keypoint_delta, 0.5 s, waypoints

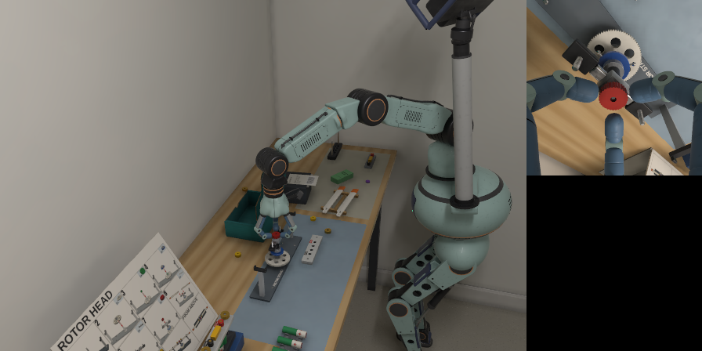R -12 917 1278, 0 100 -1, -1 -1 -100, 31, tips 0 -24 132, 20 12 132, -20 12 133. Base. Camera 1040, -3 48 88, 100 6 0

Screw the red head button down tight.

R499500500450501470554501530t500500500i500500500m500500500
